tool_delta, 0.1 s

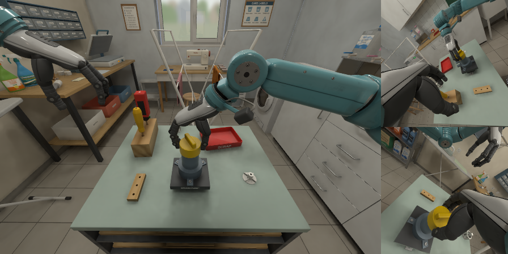R -1 255 281, 0 100 1, -98 0 21, 51, tips 15 13 125, 23 80 126, 5 79 125. L -253 133 294, 0 100 0, -91 0 -42, 64, tips 15 -7 125, 24 -86 126, 6 -86 125. Base. Head 0 35. Camera 1284, 0 57 82, 100 0 0

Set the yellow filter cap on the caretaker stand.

R503499500500501446485t505540489i498479496m501480494 L500500500500500500501t500499500i500500500m500500500 B500500500
